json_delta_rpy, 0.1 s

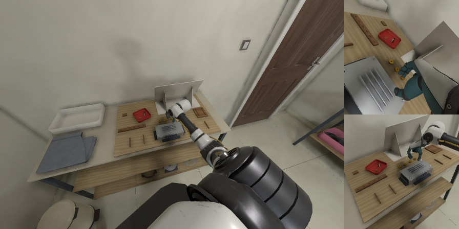R 519 -421 108, 0 0 -100, 100 -2 0, 38, tips 15 20 125, 24 74 126, 6 73 125, -10 40 66, -21 39 60. Base. Head -39 45. Camera 53 -55 760, 55 -44 -71, -63 -78 0

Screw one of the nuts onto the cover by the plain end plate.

{"arm": {"position": {"x": 0.5, "y": 0.2, "z": -0.2}, "grip": 0.39}, "base": {"forward": -10.5, "left": -16.6, "turn_left": 2.0}}
